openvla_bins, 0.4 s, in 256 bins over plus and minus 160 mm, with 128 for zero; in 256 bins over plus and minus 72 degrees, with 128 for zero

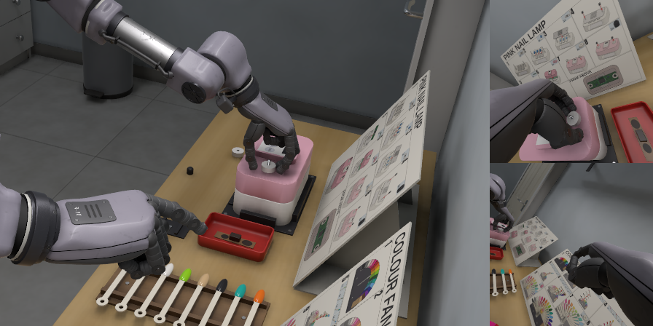R -97 109 690, 35 67 66, 84 -54 10, 0, tips 32 78 95, 26 110 122, 5 41 64, -11 37 59, -27 36 54. L 41 2 1216, -11 85 51, -99 -7 -9, 34, tips 15 -23 124, 23 -72 126, 5 -71 125, -11 -40 66, -27 -38 59. Base. Camera 759, 10 -84 -53

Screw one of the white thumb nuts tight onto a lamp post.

128 128 128 128 128 128 0 128 128 128 128 128 128 128 128 128 128 128 128 128 128 128 129 128 128 136 63 88 90 128 128 128 128 128 128 128 128 128 128 128 128 128 128 128 128 128 128
